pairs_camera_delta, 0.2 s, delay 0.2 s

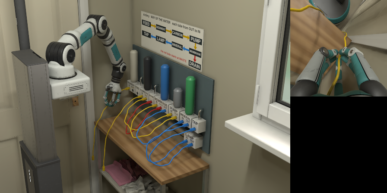R -230 49 2606, -27 95 19, -31 -27 91, 14, tips 0 -15 146, 14 -5 146, 9 12 146, -9 12 146, -14 -4 147. Base. Camera 1956, -1 -93 -38

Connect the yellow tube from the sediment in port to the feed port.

position x=-11 y=+6 z=-17 rotation rx=-0.8 ry=-1.2 rz=+0.3 grip=-7 thumb thumb_x=+0 thumb_y=+3 thumb_z=+0 index index_x=-5 index_y=+1 index_z=-2 middle middle_x=-3 middle_y=-3 middle_z=-2 ring ring_x=+3 ring_y=-4 ring_z=-2 little little_x=+5 little_y=+1 little_z=-2 | base forward=+0 left=+0 turn_left=+0.0
